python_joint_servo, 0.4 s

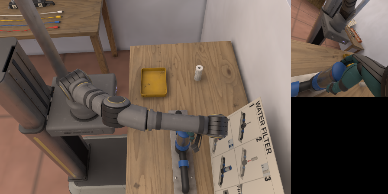R joints 52 68 65 52 -31 112 -132, 464 -167 174, 0 0 -100, -64 77 0, 61, tips 13 2 105, 18 76 106, 3 76 106. Torso joints 563. Base. Camera 364 -583 1053, -4 55 -83, 100 -2 -6
arm.servo_j([0.909, 1.187, 1.130, 0.905, -0.540, 1.952, -2.308])
arm.gripper.move(0.061)
arm.move_thumb(0.013, 0.002, 0.105)
arm.move_index(0.018, 0.076, 0.106)
arm.move_middle(0.003, 0.076, 0.106)
torso.move(0.563)
base.move(0.000, 0.000, 0.000)

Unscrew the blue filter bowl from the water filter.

arm.servo_j([1.325, 1.013, 1.191, 1.408, -0.282, 1.298, -1.588])
arm.gripper.move(0.060)
arm.move_thumb(0.013, 0.003, 0.105)
arm.move_middle(0.003, 0.075, 0.106)
